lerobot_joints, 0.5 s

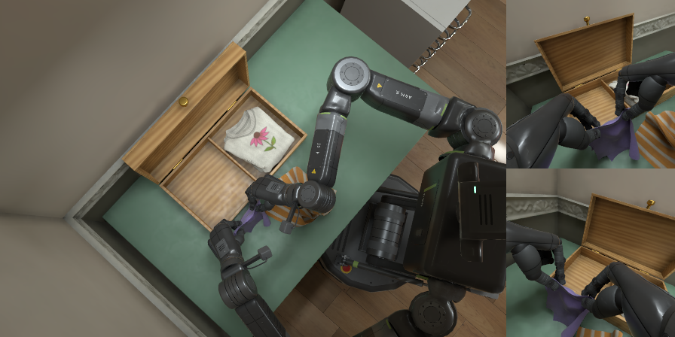R joints 97 11 -90 104 44 -88 122, 511 89 917, 18 36 -91, 94 -34 5, 0, tips 17 36 125, 24 49 125, 6 53 124, -10 43 56, -22 42 51. L joints 71 49 -52 96 89 -65 14, 542 159 918, -17 -38 -91, -86 51 -5, 0, tips 18 -35 125, 25 -48 125, 6 -49 124, -10 -43 56, -22 -42 51. Torso joints 212. Base. Camera 496 171 2115, 4 -15 -99, -96 -28 0
{"right_j1.pos": 96.5, "right_j2.pos": 10.7, "right_j3.pos": -89.5, "right_j4.pos": 104.4, "right_j5.pos": 43.9, "right_j6.pos": -88.0, "right_j7.pos": 121.6, "right_grip.pos": 0, "right_thumb_x.pos": 16.5, "right_thumb_y.pos": 35.7, "right_thumb_z.pos": 125.0, "right_index_x.pos": 24.4, "right_index_y.pos": 48.6, "right_index_z.pos": 125.2, "right_middle_x.pos": 5.7, "right_middle_y.pos": 52.6, "right_middle_z.pos": 123.5, "right_ring_x.pos": -10.3, "right_ring_y.pos": 42.8, "right_ring_z.pos": 56.1, "right_little_x.pos": -22.0, "right_little_y.pos": 41.9, "right_little_z.pos": 50.7, "left_j1.pos": 70.7, "left_j2.pos": 49.3, "left_j3.pos": -52.3, "left_j4.pos": 96.1, "left_j5.pos": 89.4, "left_j6.pos": -64.6, "left_j7.pos": 14.4, "left_grip.pos": 0, "left_thumb_x.pos": 18.1, "left_thumb_y.pos": -35.4, "left_thumb_z.pos": 125.2, "left_index_x.pos": 24.9, "left_index_y.pos": -48.4, "left_index_z.pos": 125.1, "left_middle_x.pos": 5.7, "left_middle_y.pos": -49.1, "left_middle_z.pos": 124.1, "left_ring_x.pos": -10.0, "left_ring_y.pos": -42.9, "left_ring_z.pos": 56.0, "left_little_x.pos": -21.8, "left_little_y.pos": -41.7, "left_little_z.pos": 51.1, "t1.pos": 211.6, "forward.pos": 0.0, "left.pos": 0.0, "turn_left.pos": 0.0}

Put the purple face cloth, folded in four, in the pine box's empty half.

{"right_j1.pos": 94.8, "right_j2.pos": 13.6, "right_j3.pos": -90.8, "right_j4.pos": 99.2, "right_j5.pos": 43.0, "right_j6.pos": -80.8, "right_j7.pos": 117.2, "right_grip.pos": 0, "right_thumb_x.pos": 17.0, "right_thumb_y.pos": 56.3, "right_thumb_z.pos": 117.3, "right_index_x.pos": 20.5, "right_index_y.pos": 38.8, "right_index_z.pos": 120.9, "right_middle_x.pos": 5.5, "right_middle_y.pos": 47.8, "right_middle_z.pos": 121.6, "right_ring_x.pos": -10.2, "right_ring_y.pos": 43.7, "right_ring_z.pos": 55.2, "right_little_x.pos": -22.2, "right_little_y.pos": 41.8, "right_little_z.pos": 51.1, "left_j1.pos": 72.0, "left_j2.pos": 42.1, "left_j3.pos": -54.2, "left_j4.pos": 86.1, "left_j5.pos": 87.3, "left_j6.pos": -64.0, "left_j7.pos": 10.5, "left_grip.pos": 0, "left_thumb_x.pos": 20.1, "left_thumb_y.pos": -74.6, "left_thumb_z.pos": 105.0, "left_index_x.pos": 16.7, "left_index_y.pos": -29.6, "left_index_z.pos": 116.2, "left_middle_x.pos": 4.0, "left_middle_y.pos": -35.1, "left_middle_z.pos": 115.1, "left_ring_x.pos": -9.9, "left_ring_y.pos": -42.5, "left_ring_z.pos": 56.0, "left_little_x.pos": -21.3, "left_little_y.pos": -41.0, "left_little_z.pos": 51.3, "t1.pos": 211.5, "forward.pos": 0.0, "left.pos": -0.2, "turn_left.pos": 0.0}
